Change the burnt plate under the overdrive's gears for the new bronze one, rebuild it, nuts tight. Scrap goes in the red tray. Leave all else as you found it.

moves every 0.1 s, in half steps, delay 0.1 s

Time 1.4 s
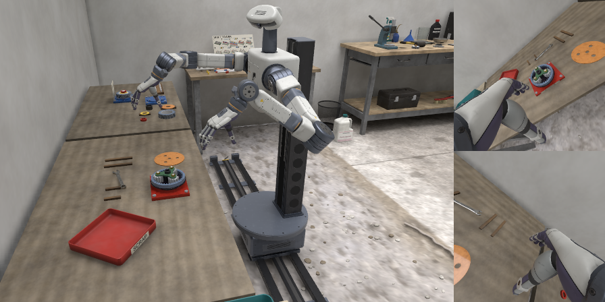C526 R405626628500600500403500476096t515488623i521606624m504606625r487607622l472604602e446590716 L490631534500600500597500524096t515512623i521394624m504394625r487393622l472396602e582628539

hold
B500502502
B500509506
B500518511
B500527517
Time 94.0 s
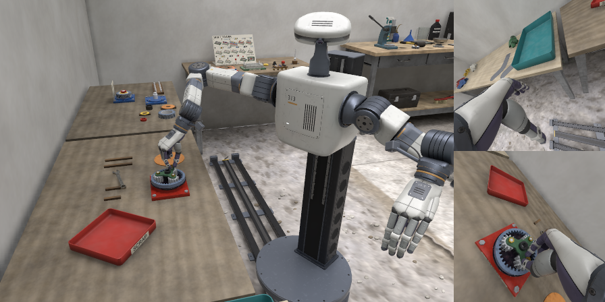C526 R444657541500600501423501436000t519537624i517557625m506545563r490543556l478542551e467592637 L597631404500600500572500569096t515512623i521394624m504394625r487393622l472396602e674628456

R495498505498440500500
R493498507498464500500t497507498m500501499
hold
hold
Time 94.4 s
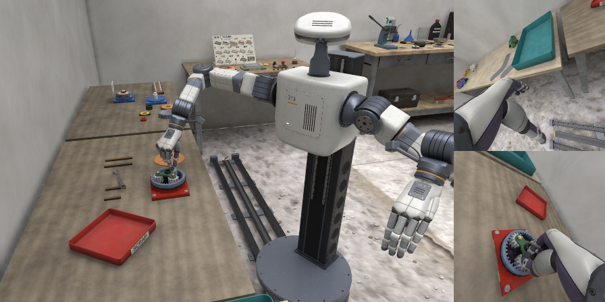C526 R445657541500600500451500413000t520540623i517555625m506545563r490543556l478542551e471594643 L597631404500600500572500569096t515512623i521394624m504394625r487393622l472396602e674628456

R491498505500502498500
R491496505
R491494505
R493494505t496502499i500495499m500500501
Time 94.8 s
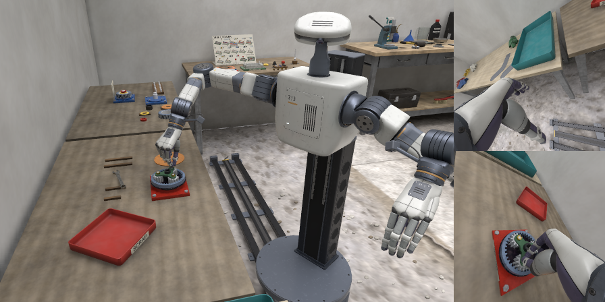C526 R444656541500600500452500412000t520542623i517554624m506545562r490543556l478542551e471594643 L597631404500600500572500569096t515512623i521394624m504394625r487393622l472396602e674628455

R493492503t497504499i501494498
hold
Rt498496501i499503501m500498508r500498507l501497506
Rt498496501l501498506
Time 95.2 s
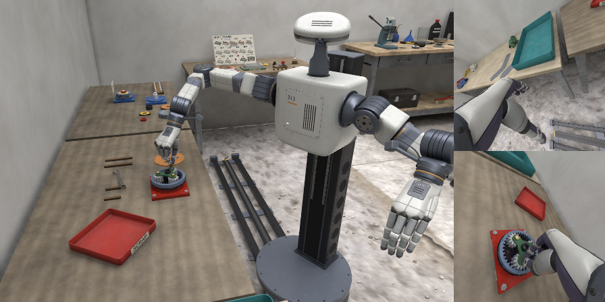C526 R443655542500600500451500413000t517541623i517553624m506545563r490543556l478542551e472594643 L597631405500600500572500569096t515512623i521394624m504394625r487393622l472396602e674628456

R500500500i499503501m500499506
Rm500500502l500500502
Rm500500502r500500502l500500502
Rt499493500i499507500m500500502r500500502
Rm500500502r500500502
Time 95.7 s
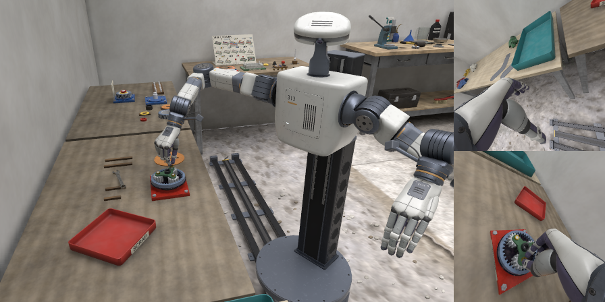C526 R443655542500600500451500413000t515537624i516556625m506543572r490541564l478540558e472594643 L597631405500600500572500569096t515512623i521394624m504394625r487393622l472396602e674628455

Rm500500502
Rr500499501l501499501
hold
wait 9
R500498500500524500500
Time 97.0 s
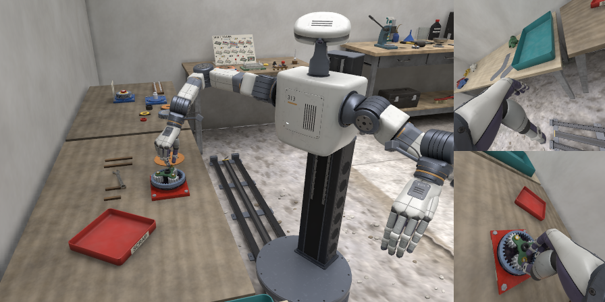C526 R443655542500600500451500413007t515531624i515563625m506544574r490540566l479539560e472594643 L597631405500600500572500569096t515512623i521394624m504394625r487393622l472396602e674628455

R500494500500550500500
R500492500502576500500
R500494500502588502500
R500496498500602502500
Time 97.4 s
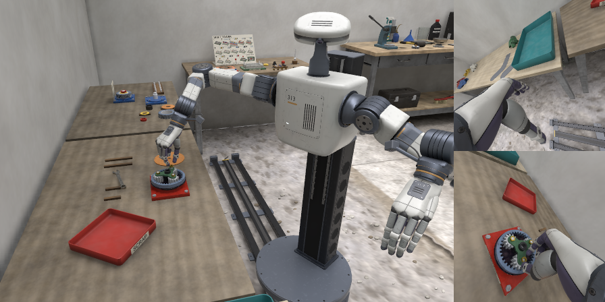C526 R444654542501600500428501430007t515531624i515563625m506544574r490540566l479539560e470594641 L597631405500600500572500569096t515512623i521394624m504394625r487393622l472396602e674628455

R500500498500614500500
R500502498500624500500
R500504500502628500500e446474367
R500504500502628500500
